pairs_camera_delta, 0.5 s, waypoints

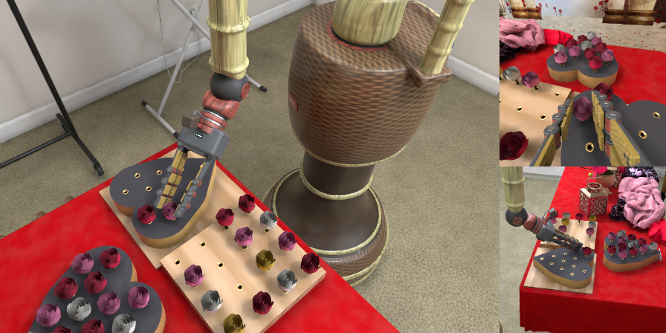R -160 77 798, -42 90 -6, -87 -39 31, 31. Camera 747, 0 -65 -76

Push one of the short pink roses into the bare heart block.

position x=+1 y=+2 z=+3 rotation rx=+0.6 ry=+0.0 rz=+0.0 grip=+15
